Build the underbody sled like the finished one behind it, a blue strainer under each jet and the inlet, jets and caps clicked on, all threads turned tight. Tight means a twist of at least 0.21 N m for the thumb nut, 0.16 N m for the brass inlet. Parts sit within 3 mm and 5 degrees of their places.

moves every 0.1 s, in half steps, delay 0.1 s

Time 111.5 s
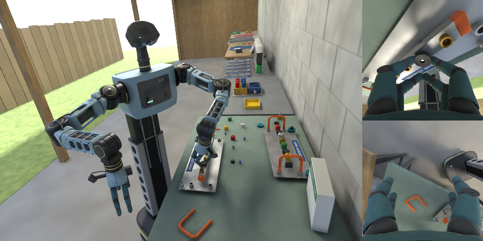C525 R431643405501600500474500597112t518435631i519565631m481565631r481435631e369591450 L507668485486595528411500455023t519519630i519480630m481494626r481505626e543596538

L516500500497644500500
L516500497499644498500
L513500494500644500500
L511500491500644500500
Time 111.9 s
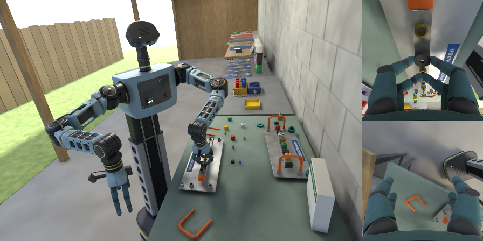C525 R431643405501600500474500597112t518435631i519565631m481565631r481435631e369591450 L510668485512595529407500538023t518519630i519479630m481495626r481505626e539593533

L508500488498644501500
L507500486498644501500
L501500486498644501500
L499500486500640500500
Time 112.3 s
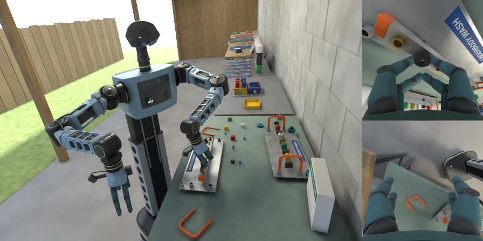C525 R431643405501600500474500597112t518435631i519565631m481565631r481435631e369591450 L513668482529595510468500595023t518519630i519479630m481495626r481505626e541588533

L496500488500624500500
L494500492500598500500t500486495i501523490m500510495r500490495
L495500497498560501500t500495499i500508498m500503499r500497499
L496500498498528501500t500501500i500499500m500499500r500501500
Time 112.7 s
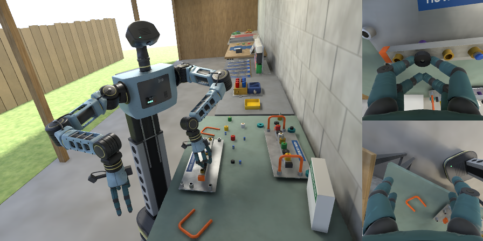C525 R431643405501600500474500597112t518435631i519565631m481565631r481435631e369591450 L513668479528595487542500591024t518519630i519479630m481494626r481506626e545583537

Lt500503500i500497500m500497500r500503500
L500498503500498500500t500504500i500495500m500495500r500505500
L501498504500474500500t500508500i500492500m500486503r500514503
L502498509500444500500t500507500i500496500m500484504r500516504
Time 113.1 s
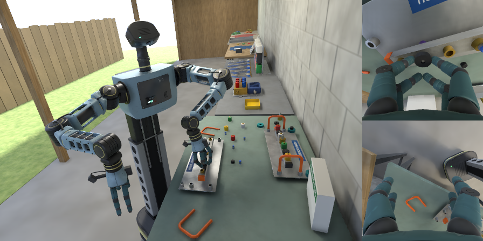C525 R431643405501600500475500597112t518435631i519565631m481565631r481435631e369591450 L512668479526595484552500585031t518524631i519477631m481491626r481509626e546583538

L503498513500408500500t500502500i500498500m500486503r500514503
L501498517500382500500m500491502r500509502
L500498518500364500500m500495501r500505501
L497498518500358500500m500497501r500503501
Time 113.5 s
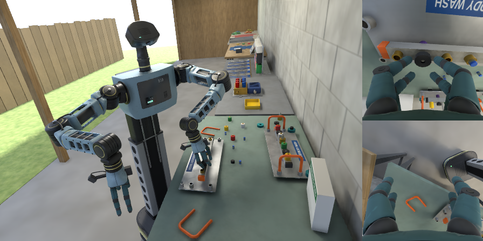C525 R431643405501600500474500597112t518435631i519565631m481565631r481435631e369591450 L512668480530595497509500600040t518528631i519472631m481475630r481524630e543585535

L494500518500358500500r500502501
L490500516500358500500
L487500513502358499500m500499500
L486498511502358499500
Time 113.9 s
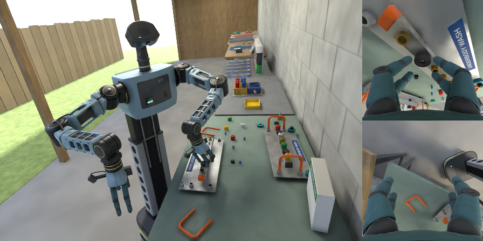C525 R431643405501600500474500597112t518435631i519565631m481565631r481435631e369591450 L511668483522595521431500573039t518528631i519472631m481473631r481528631e539591533

L485500507500358500500
L485498504499358498500
L486500501499358498500
L486500499500358500500
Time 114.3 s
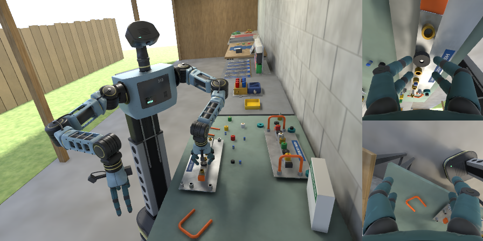C525 R431643405501600500474500597112t518435631i519565631m481565631r481435631e369591450 L508668485498595531400500496039t518528631i519472631m481472631r481528631e541595535

L488500494500358500500
L489498493500356500500e536510548
L491498489500356500500e536502548
L494498489501356502500
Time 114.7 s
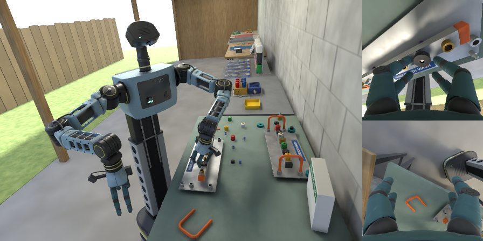C525 R431643405501600500474500597112t518435631i519565631m481565631r481435631e369591450 L505668483476595519437500422039t518528631i519472631m481472631r481528631e546598542

L498498488501358502500
L501498489500358503500
L504498489498358501500
L507500489500356500500
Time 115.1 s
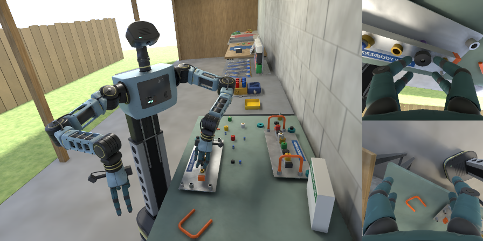C525 R431643405501600500474500597112t518435631i519565631m481565631r481435631e369591450 L505668480470595495518500402039t518528631i519472631m481472631r481528631e552598551

L510500490500356500500
L511500491500356503500
L515498496498356501500
L514498499498360501500
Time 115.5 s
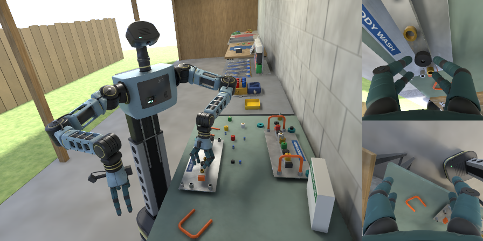C525 R431643405501600500474500597112t518435631i519565631m481565631r481435631e369591450 L506668477485595474586500449039t518528631i519472631m481472631r481528631e554599556

L514498501500378500500
L510498502500402500500t500495500i500505500m500506500r500494500
L507500502500440500500t500489500i500511500m500512500r500488500
L503500503500470500500t500489500i500511500r500488500
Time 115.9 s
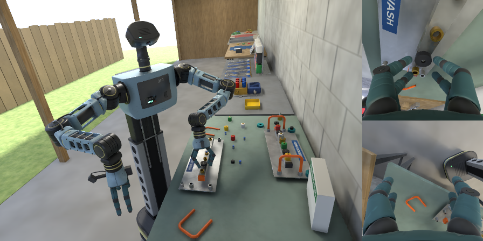C525 R431643405501600500474500597112t518435631i519565631m481565631r481435631e369591450 L509667477506595470598500521037t518527631i519473631m481473631r481527631e552603554

Lt500499500i500501500m500501500r500498499
Lt500494497i500509496m500507496r500492496
Lt500486494i500521491m500518492r500482491
Lt500481492i500528487m500525488r500476488
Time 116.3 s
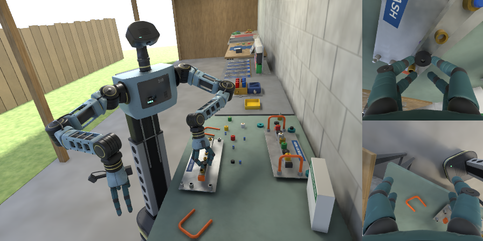C525 R431643405501600500474500597112t518435631i519565631m481565631r481435631e369591450 L510668477510595471594500534027t518522631i519479631m481482630r481517630e551604553

Li500526488m500518491
L498498504498504501500t501479492i500529487m500514493r500486493e502494499
L495498504498526501500e507490505
L493500504500554500500
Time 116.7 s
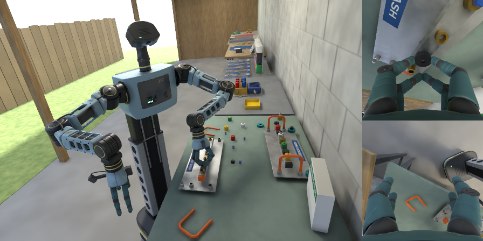C525 R431643405501600500474500597112t518435631i519565631m481565631r481435631e369591450 L510668477510595471594500533024t518521630i519480630m481494625r481505625e551604553

L488500504500592500500
L484500505500620500500e517472515
L484500508498636501500
L485500510498642501500
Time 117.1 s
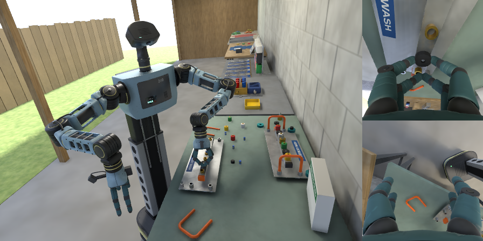C525 R431643405501600500475500597112t518435631i519565631m481565631r481435631e369591450 L508668477496595470599500488024t519520630i519481630m481494626r481505626e553601555

L487500513498644501500
L490500516498644501500
L493500516498644501500
L494500518498644501500
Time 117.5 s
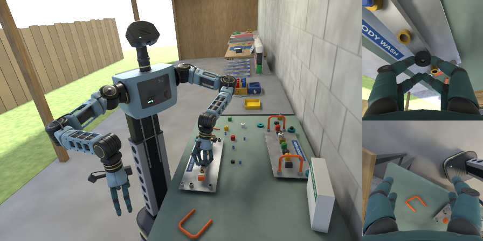C525 R431643405501600500475500597112t518435631i519565631m481565631r481435631e369591450 L505668478475595483557500418023t519520630i519481630m481494626r481505626e554598554

L500500518498644501500
L502500519498644501500
L504500517497644500500
L508500516499644498500
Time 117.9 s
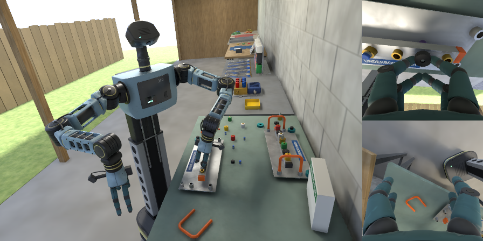C525 R431643405501600500474500597112t518435631i519565631m481565631r481435631e369591450 L505668482470595508475500403023t519520630i519480631m481494626r481505626e550597547

L510500512499644498500t499481493i501530486
L513500510500644500500
L514500507500644500500i501530485
L515500506500644500500
